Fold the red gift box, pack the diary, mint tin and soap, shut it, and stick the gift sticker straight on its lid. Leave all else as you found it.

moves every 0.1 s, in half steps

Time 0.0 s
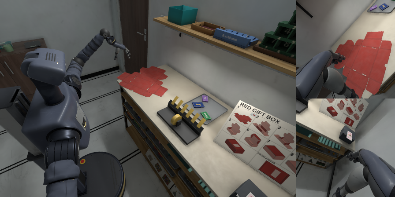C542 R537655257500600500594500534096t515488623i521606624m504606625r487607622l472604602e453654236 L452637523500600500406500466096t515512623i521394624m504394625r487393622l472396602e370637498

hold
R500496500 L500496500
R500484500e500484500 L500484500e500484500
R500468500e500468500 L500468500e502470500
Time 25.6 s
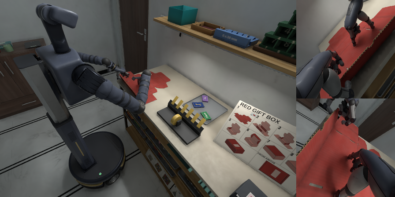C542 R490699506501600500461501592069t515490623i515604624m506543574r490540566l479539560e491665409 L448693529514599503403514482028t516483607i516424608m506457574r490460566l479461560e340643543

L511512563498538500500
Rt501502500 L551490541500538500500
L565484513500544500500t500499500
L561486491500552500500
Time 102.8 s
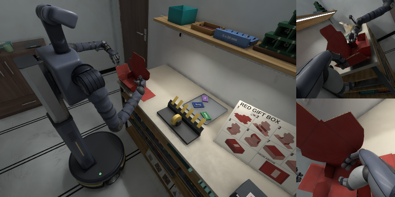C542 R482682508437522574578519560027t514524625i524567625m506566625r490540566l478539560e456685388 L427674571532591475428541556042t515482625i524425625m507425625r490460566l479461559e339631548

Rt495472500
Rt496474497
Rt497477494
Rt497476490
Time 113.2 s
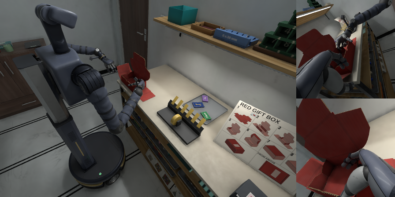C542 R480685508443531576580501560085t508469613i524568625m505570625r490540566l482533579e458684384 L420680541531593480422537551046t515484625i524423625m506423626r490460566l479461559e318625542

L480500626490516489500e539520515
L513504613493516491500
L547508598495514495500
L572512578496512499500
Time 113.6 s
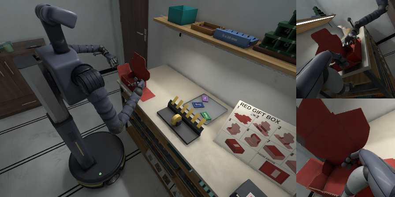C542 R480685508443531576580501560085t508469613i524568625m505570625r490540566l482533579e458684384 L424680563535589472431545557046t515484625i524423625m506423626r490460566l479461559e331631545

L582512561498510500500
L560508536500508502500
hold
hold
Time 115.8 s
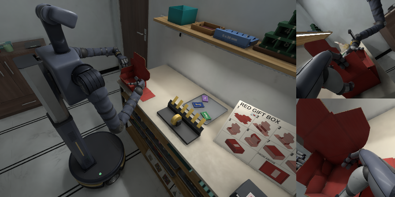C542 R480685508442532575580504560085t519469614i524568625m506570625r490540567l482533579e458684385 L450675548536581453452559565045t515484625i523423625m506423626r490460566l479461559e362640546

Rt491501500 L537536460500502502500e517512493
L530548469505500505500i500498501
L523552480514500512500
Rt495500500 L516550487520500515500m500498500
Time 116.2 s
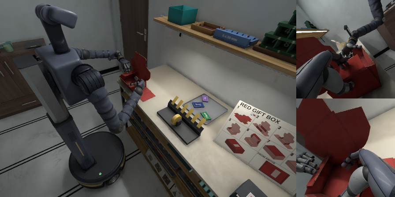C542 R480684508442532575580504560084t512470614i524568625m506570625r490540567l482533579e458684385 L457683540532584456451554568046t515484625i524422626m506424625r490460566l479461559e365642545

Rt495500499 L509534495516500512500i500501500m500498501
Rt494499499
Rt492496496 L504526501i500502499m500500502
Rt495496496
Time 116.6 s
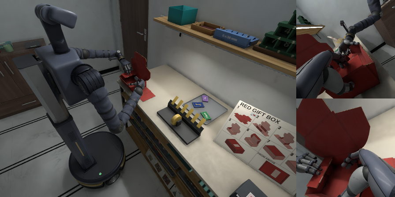C542 R480684508442532575580505560083t511471615i524568625m506570625r490540567l482533579e458684385 L457684539530587461449549571048t515484625i524421626m506421624r490460566l479461559e365641546

Rt491496495 Lm500501503
Li500503500
Rt495500499m498500500
R499534494489500520500t499500500m499500500 Li500503500
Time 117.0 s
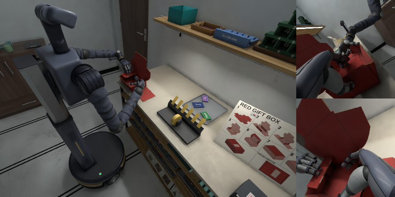C542 R480684508442531575580505560083t510471614i524568625m506570625r490540567l482533579e458685385 L457684539530587461449549571047t515484625i524422625m507421624r490460566l479461559e365641546

R495530493486500526500t501500500i500501500m500501500 Lm500502503
R493524491486500526500i500503500m499502500
R491520491485500524500i500504500m497502500 Lm499501504
R489520492489500522500i500505500m496502500
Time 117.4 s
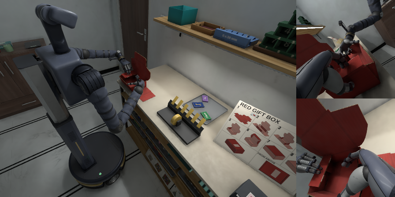C542 R479684506439531573579517559087t510471614i524571625m510575625r490540567l482533579e457685386 L457684539530587461450549571046t515484625i524423625m507422625r490460566l479461559e365641546

R489520492492500517500t502508505i500517500m495516500l500501492 Li500502500
R491520493t503512507i500524500m494526499r500500499l499503486 Lm499502503
R495520495t504513507i500522500m492528498l498504486 Li500501500
Rt503509504m491521497l499503492 Lm499503502
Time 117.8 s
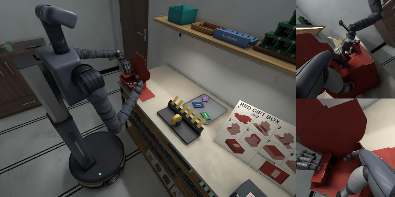C542 R476686505437531571578522559096t513482621i524594626m506600625r490540566l480536566e456685384 L457684539530587461450549571046t515484625i524424625m507421626r490460566l479461559e365641546

R504504501499502508500m498506499l499503495
Rt501503501m502494501 Lm498504501
Rt500504502m503491502l500501499
Rt500506502m502493501l500501499 Li500499500m498505500
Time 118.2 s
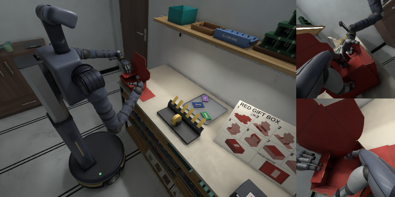C542 R477686504437529572578525558096t515488623i524598625m505602625r490540566l479538561e455685384 L458684539530587461450550571047t515484625i524424625m506421626r490460566l479461559e365641546

Rt500507502
Rt500506501
R504504501l500500499 Lm499506500
hold
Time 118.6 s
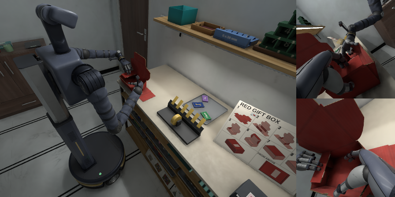C542 R477686504437529572578525558089t515494624i524598625m506599625r490540566l479539560e455685384 L458684539530587461450549571047t515484625i524423625m506421626r490460566l479461559e365641546

hold
Lm499507501
hold
Rt498485495r500495500l502498503
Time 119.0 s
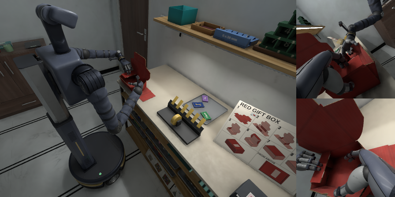C542 R477686504437529572578525558088t515496625i524598625m506599625r490540566l478539560e455685384 L458684539530587461450549571047t515484625i524423625m506421625r490460566l479461559e365641546

Rt497478492 Lm499508500
Rt498479492r500496501
Rt498486493r500497503l501499503
Rl501499503 Lm499509500
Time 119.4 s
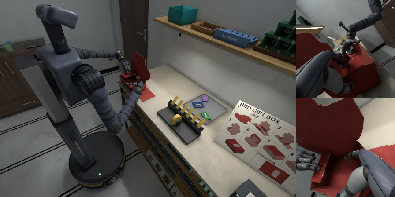C542 R477686504437529572578525558096t513477618i524598625m506599625r490535567l480537563e455685384 L458684539530587461450549571047t515484625i524423625m506421625r490460566l479461559e365641546

Rt499493496r500498503l501499503
Rr500498503l501499503
Rr500498503l502499503 Lm499509500
Rl502499503 Lt500499499
Rl502499503 Lm499510500
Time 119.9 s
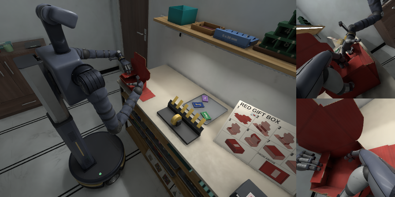C542 R477686504437529572578525558096t512472616i524598625m506599625r491532573l481535568e455685384 L458684539530587461450549571047t515484625i524423625m506421625r490460566l479461559e365641546

Rl501499503
Rl501499504 Li499500501
Lt500499500
R504484501l502500504 Lm499510500
R508450499l502500504 Lt500499501m499511500
R523438480503500493500l502500504
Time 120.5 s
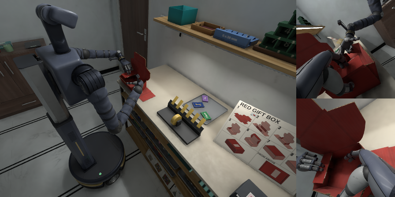C542 R477683504437529572577525558096t512472616i524598625m506599625r491531574l481532572e456685385 L458684539530587461450549571047t515484624i523422626m506422625r490460566l479461559e365641546

R548456453507500481500l502500503 Li501501499
R561492436512500472500 Lt500498500
R561530436515500467500
R547562451517500467500
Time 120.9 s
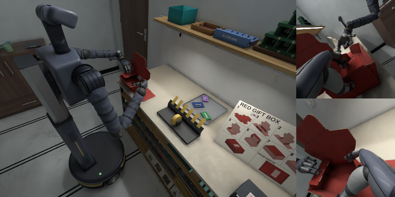C542 R488678492443534574580506559096t512472616i524598625m506599625r491532574l481532576e462681372 L458684539530587461450549571047t515484625i524423625m506422625r490460566l479461559e365641546

R532582469516502469500e498484448 Lm500511500
R520572483511502478500e494492473
R511540494 L500526502
Lm499511499
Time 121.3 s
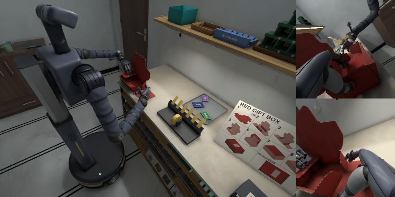C542 R492691487449537578580488558096t512472616i524598625m506599625r491532574l481532576e462679365 L458684539530587461450549571047t515484625i524423625m507422626r490460566l479461559e365641546

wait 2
Lm499511499
Ri497495500m498508500r500501494l502499494 Lt499497499
Ri497485501m498515497l502498493 Li500499500
Ri499485501m499515497r500501495l502499493
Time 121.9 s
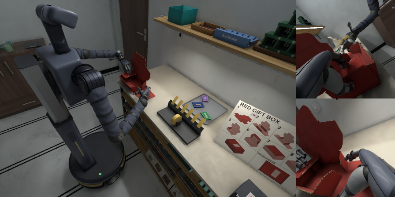C542 R492691487449537578580488558096t512472616i522592626m504606625r491532569l481531571e462679365 L458684539530587461450549571047t515484624i524423625m507422625r490460566l479461559e365641546

Ri500485500m500515495l501500495
Ri500486499m500515494l501501496
Ri499487499m500515494l501502496
Ri499490499m500514493l501502497 Lt500497500
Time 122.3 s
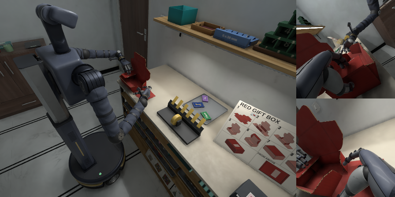C542 R492691487449537578580488558096t512472616i521573626m504626618r491533567l481531566e462679365 L458684539530587461450549571047t515484624i524422625m507422625r490460566l479461559e365641546

Rm500511494l501502497
Rm500508496l500502497
Rm500506497l500502497
Rm500505498 Lt500496500
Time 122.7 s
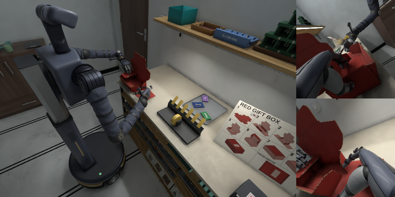C542 R492691487449537578580488558096t512472616i521568625m504639612r491533567l480534562e462679365 L458684539530587461450549571047t515484624i524422625m507422625r490460566l479461559e365641546

Rm500504498
Rm500504498 Lm499512499
R501504506500498500500m500504498
R494508525500488500500m500504497
R487510546500480500500m500504497
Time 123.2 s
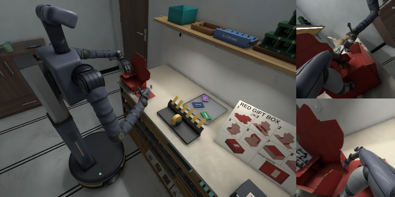C542 R491691489446537576578488561096t512472616i521567625m504646608r491533567l480534561e463679367 L458684539530587461450549571047t515484624i524422625m506422625r490460566l479461559e365641546

R485510551500484500500m500504497 Lt500496500
R482508541498492500500i501503501
R478508532498496500500m500503498
R482506529i500502501m500503498 Lm499512498
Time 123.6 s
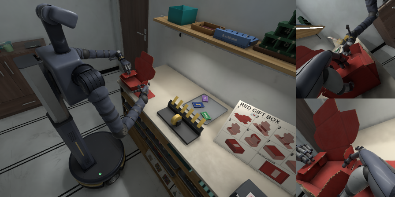C542 R487692497440537571573488568096t512472616i521567625m504650605r491533567l480534561e465680374 L458684539530587461450549571046t515484625i524422625m506422626r490460566l479461559e365641546

R485506522500506500500m500503498
R488504516500510500500i499500500m500502498
R490502512500512500500m501502498
R493502509500510500500t500497498i500499500m502500500
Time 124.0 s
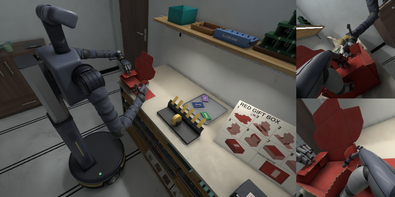C542 R484693500445537575577488563096t511471615i521568625m503655600r491533567l480534561e461682376 L458684539530587461450549571047t515484625i524422625m506422625r490460566l479461559e365641546

R497502509500506500500t501497498m503498502 Lm499513499
Rt503497498m503497503
Rm503496504
Rt504500501m502495506
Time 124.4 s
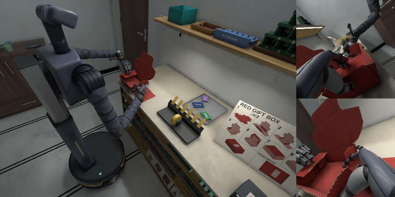C542 R484693501447537576578487561096t511467612i521567626m505654601r491533567l480534561e460683377 L458684539530587461450549571047t515484625i524422625m506422625r490460566l479461559e365641546

Rt504503502i501501499m502494506
Rt505503503m501494507
Rt503504503i500497500m500491509
Rt501509506i500493500m500487512
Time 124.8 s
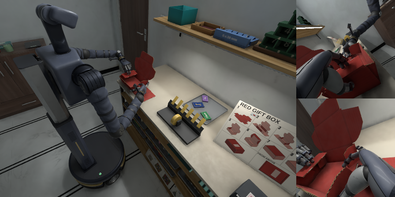C542 R484693501447537576578487561096t512468613i522567625m505653602r491533567l480534561e459683376 L458684539530587461450549571047t515484625i524422625m506422625r490460566l479461559e365641546

R499500506t502517509m500488512
Rt504531512i500493500
Rt506536511i500495500
Rt508536509
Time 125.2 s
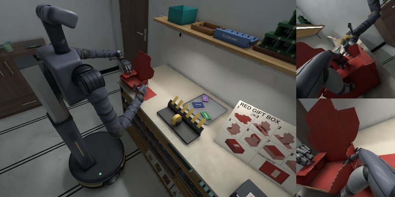C542 R484693500447537576578487561096t511488623i521558625m504644612r491533567l480534561e460683376 L458684539530587462449549571047t516486625i524422625m504424625r490460566l479461559e365641546

Rt509532505m500494504 Lt500494499
Rt510522503i499499500 Lt499493499m501509499
Rt510511502i499497500 Lt498492499m501509500
Rt509500500i498493499 Lt498491499m502508500
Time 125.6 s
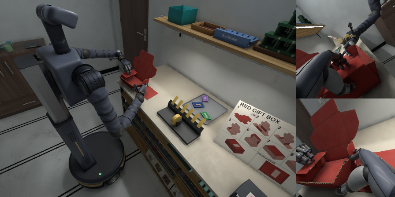C542 R484693500446537575578487562085t512499625i521560626m504639615r491533567l480534561e460683376 L458684540530588462449548571048t517487624i524422625m504425624r490460566l479461559e365641546

Rt508494498i499493499 Lt498494499i500501500m502504500
Rt508494499i499491499 Lt499492499i499503500m502503500r500500498l500499499
Rt508500500i500493498m500496503 Lr500500497l501500498
Lm501504501r500500497l501500497
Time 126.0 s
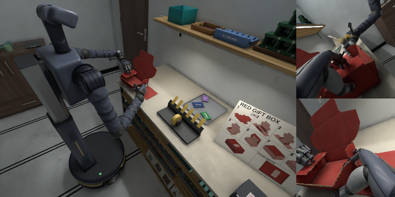C542 R484693501446537576578487561092t517489623i520554626m504638616r491533567l480534561e460683377 L458684540530587462448549571047t517485624i524423625m505423624r490460565l479461558e365641546

Rt501498500i502507501m500495503 Lr500500497l501500497
Rt500501501i502507501m500494504 Lr500500497
Rt500505501i503507500m500493504 L499522494l500499498
Rt500505501i501502500m500492505 L499516494r500499498
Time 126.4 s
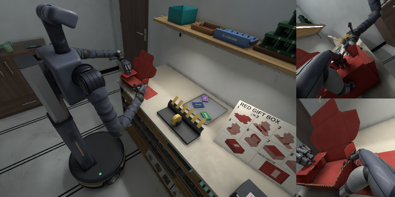C542 R483693501446537576578487561093t516487623i522559625m503631620r491533567l480534561e460683377 L458684540530587462448548571047t517485624i523423625m505423624r490460561l479461555e365641546

Rt500505500i499499500m500492504 L499512492l500499499
Rt500505501m500492504 L499508494m501504500r500499498l500499499
Rt499505502m500492504 L499506494l500499499
Rt498505502i500499500m500492503 Lr500499498
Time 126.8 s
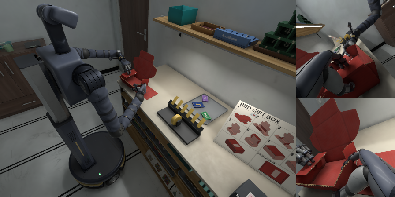C542 R484693502447537576578487561084t515491623i521558626m503622625r491533567l480534561e459683377 L458684539529588462448548571047t516485624i523424625m505423625r490459559l479459554e365641546

Rt497505502i500499500m500493503 Ll500500499
Rt497505501i500498500 Lt499494500
Rt498505500i499497499m500497501
Rt498505500i499496499m500496501 Lm501503500
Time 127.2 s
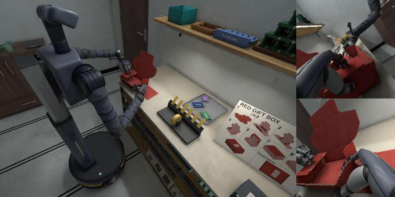C542 R484693501446537576578488561082t513490623i521558626m503615628r491533567l480534561e459683377 L458684539528588462448547571047t516485624i523424625m505423625r490458558l478459553e365641546

R497484496t500501500i500498499m500499500 L500506498500498502500t499494500r499500501
R492448485t501497500i501502501m500502500 L498508498500496502500t499495500l501500501
R486424476499498494500t502496500i501504501 L498508500500494500500i500501500r500500501
R480420473496490486500t502496499i500505500 L498508502500492500500
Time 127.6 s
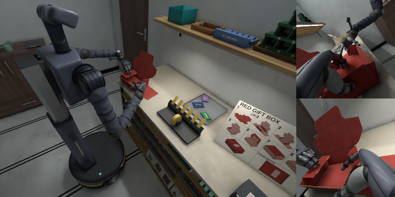C542 R482684499447538576578487562083t512489623i521558626m503616628r491533567l480534561e458683375 L458684539529588463446548570047t516485625i523424625m506423625r490458559l479459553e363641546

R472436478494480475500t501496499i499506500m500499500 L498510502500492502500t500496500r500500501
R467456483492472463500t501498500i500515500m502495499r500503499l500501500 L499510504500492502500t500497500i501500500m500503500l500501501
R464474487489468455500t501500500i501520500m502493498r500503501 L501510506500492502500r500500501
R464480487489466453500t501504502i502524500m502495498r499506499l499503498 L501510506502492502500t500498500r500500501l500501502
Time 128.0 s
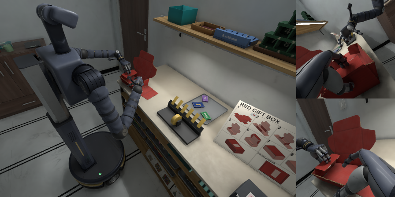C542 R475674494446556563560473575090t514487622i521573626m505610627r491535567l480535561e467679372 L458684540531588464443548566047t515484625i524423625m507421625r490459560l479460554e361641546

R462486491491466453500t501505502i502526499m501497498 L501512506502492502500t500499500r500500502
R459490494491466453500t501507502m501496499l500503499 Li499500500
R456498501489466453500m501494499r500502500 L499512504
R454506507489466453500m500493500l500501500 Li499501500r500501501
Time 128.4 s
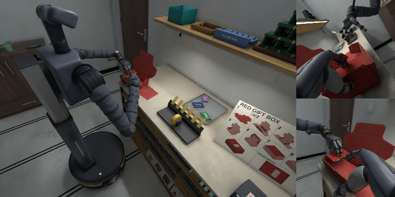C542 R467672492455575548532464587094t515493624i523598625m506606626r490539566l479538559e478674374 L458685540532588465441548565047t515484625i524423625m507421625r490459562l478460556e359642546

R451514513489466455500m500495500 Lt500498500
R448524520489466455500 L501512504t500497500i500502500m499506500r500500499
R447530526489466453500 Lt500496499r500499498l500499499
R448536528489466453500
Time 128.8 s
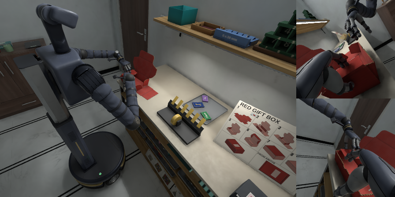C542 R456678495477593530493468594090t515494625i523599625m506600625r490540566l479539559e484672386 L458685540533588465441548565047t515483625i524423625m507420625r490459561l478460556e359642546

R460544528490472461500 Lt500498500
R481558525494482475500
R497552519498490488500 Lm499505499
R503528508499496496500
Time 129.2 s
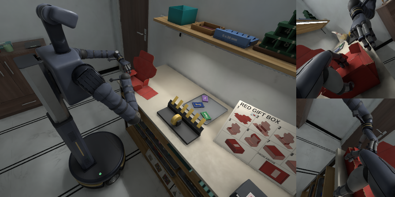C542 R451688499493597523472476593090t515494625i523599625m506600625r490540566l479539559e484673394 L458685540533588465441548565047t515483625i524423626m507420625r490458561l478459555e359642546

Lt500499500i500501500
R500500502 Lr500501501l501501501
R500500502
R505500505 Lt501498500i500502500
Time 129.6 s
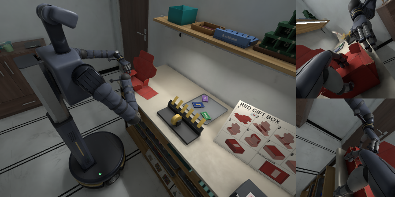C542 R451689500493597523472476593090t515494625i523599625m506600625r490540566l479539559e484673394 L458685540533588465441548565047t515484625i524422625m507420625r490459562l479460556e359642546

R514502510 L504512501t501497500m499506500r500500499l500500499
R518502513 Lr500499499
R520502515 L504512501500500502500l500499499
R521502517
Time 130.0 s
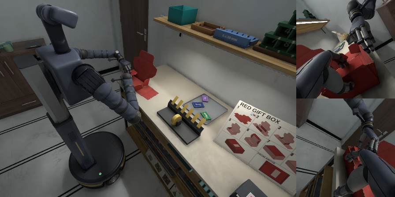C542 R454689502493597523472476593089t515494625i523599625m508597626r490540566l479539559e485672395 L458685540533588465441548565047t515484625i524423626m506421625r490459561l478460555e360642546

R521502517 L500512500t500499500i500501500m500504500
R519502517m497503500 L498512498r500500501l500500501
R516502516m497504500 L497514496t501500500
R514502512m496505499 L499516496i499500500r500501502l501501502
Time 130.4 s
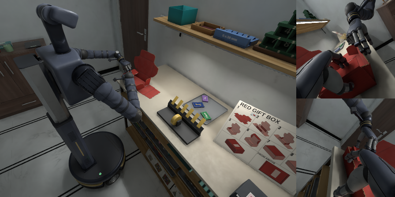C542 R456689504493597523471476593088t515494625i523599625m508596626r490540566l479539559e486671397 L459685540533588465441548565048t514484625i524423626m506421626r490459561l478460555e360642546

R511502508m496506499 L500518498t501500500
Rm496506499 L500518498t501497500i500501500
Rm496507500 L500518498t501494499i500503499m500506499r500500499
Lt501493499m500507499r500499498l500499498
